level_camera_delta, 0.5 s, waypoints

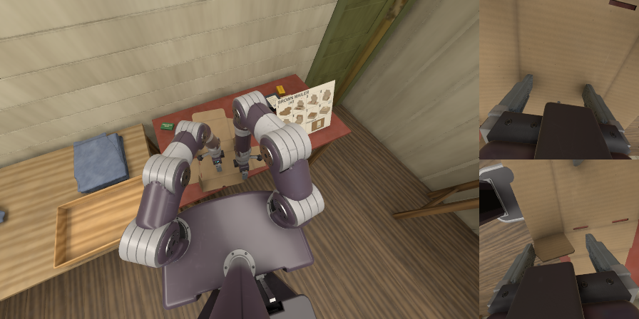R 15 838 370, 1 100 -1, -23 1 97, 94. L -135 891 440, 0 100 0, 24 0 -97, 93. Base. Camera 906, 0 89 46, 100 0 0

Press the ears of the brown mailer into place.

R489480543501501501500 L499514498500499500501 B500500500
